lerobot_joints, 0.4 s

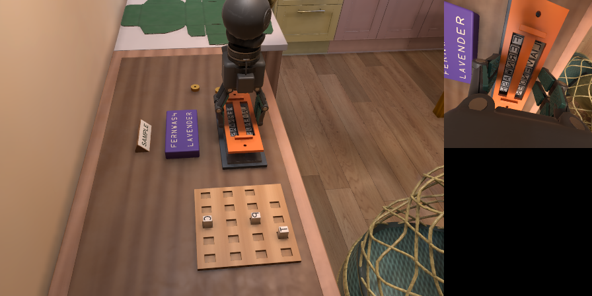R joints 116 24 58 107 -72 -64 -33, 686 -1 64, 1 0 -100, -97 -25 -1, 73. Torso joints 527. Camera 630 606 555, 11 -71 -70, -99 -16 1
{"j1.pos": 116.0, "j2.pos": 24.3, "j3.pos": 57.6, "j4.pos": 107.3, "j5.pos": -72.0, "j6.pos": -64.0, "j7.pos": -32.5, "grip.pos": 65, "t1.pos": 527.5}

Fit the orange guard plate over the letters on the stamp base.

{"j1.pos": 115.6, "j2.pos": 23.6, "j3.pos": 57.1, "j4.pos": 106.8, "j5.pos": -72.0, "j6.pos": -64.0, "j7.pos": -32.2, "grip.pos": 58, "t1.pos": 527.5}
